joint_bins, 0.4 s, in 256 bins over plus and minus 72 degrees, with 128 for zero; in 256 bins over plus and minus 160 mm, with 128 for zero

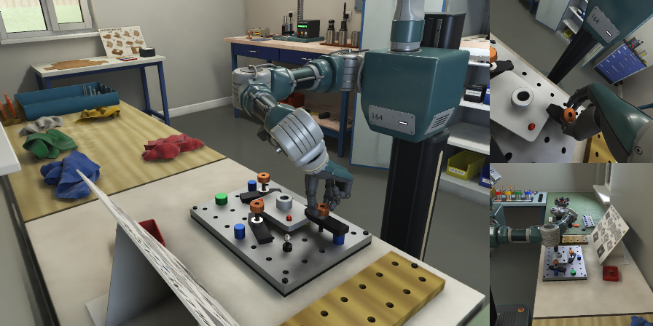R joints 91 8 -92 77 125 -102 -111, 431 81 64, 1 0 -100, -100 -6 -1, 30, tips 15 24 125, 23 69 125, 6 69 126, -10 40 66, -21 39 59. Torso joints 597. Base. Camera 965 540 484, -54 -74 -41, -80 60 -4

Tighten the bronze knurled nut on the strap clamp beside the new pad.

128 128 128 128 128 128 128 27 130 145 123 127 120 126 128 120 125 128 128 126 128 128 127 128 128 128 128
